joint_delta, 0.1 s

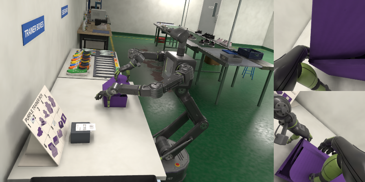R joints 88 12 -81 104 47 -98 86, 491 39 208, 10 0 -99, 99 -1 10, 71, tips 15 3 124, 21 89 125, 4 90 125, -13 90 121, -28 90 109. L joints 72 32 -84 64 -75 39 142, 626 106 43, 9 -15 -98, -55 82 -18, 96, tips 15 13 123, 21 -106 124, 4 -106 125, -12 -107 122, -28 -104 102. Torso joints 395. Base. Camera 781 1703 839, -23 -89 -39, -97 20 12

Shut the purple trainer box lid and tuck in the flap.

R481504441568381490569499t500501501i500499500m500500500r500500500l500501500 L500499500498500500499500t500500500i500500500m500500500r500500500l500500500 B500500500
